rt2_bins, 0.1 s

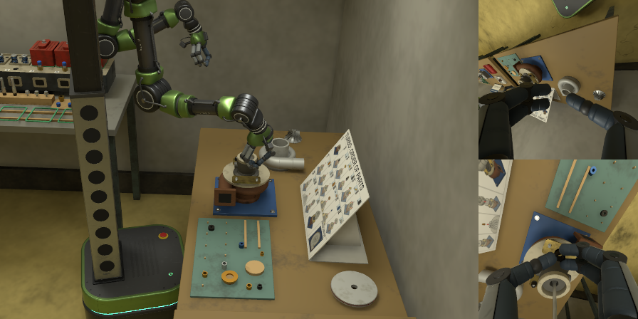R 421 -442 193, -6 -2 -100, -97 -23 6, 3, tips 0 -11 129, 12 10 131, -12 9 131. L 351 140 322, 13 -58 -81, 60 69 -40, 21, tips 0 19 129, 12 -18 131, -12 -19 130. Base. Camera -44 -1918 1184, 22 82 -53, 97 -24 4

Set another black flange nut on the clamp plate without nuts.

0 130 133 122 128 128 129 255 128 128 128 128 128 128 128 128 128 128 128 128 128 128 128 213 128 128 128 128 128 128 128 128 128 128 128 128
